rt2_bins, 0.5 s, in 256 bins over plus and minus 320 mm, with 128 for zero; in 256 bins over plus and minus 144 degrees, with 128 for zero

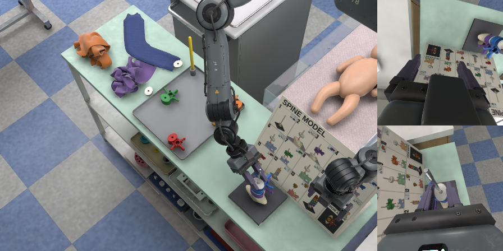R 449 -25 163, 0 71 -70, 100 -1 -1, 31. L 388 182 236, 0 0 -100, 0 -100 0, 94. Base. Camera 949 312 1504, -31 -42 -85, -73 68 -7

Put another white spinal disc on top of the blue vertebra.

0 128 128 125 128 128 128 143 128 128 128 128 128 128 0 128 128 128
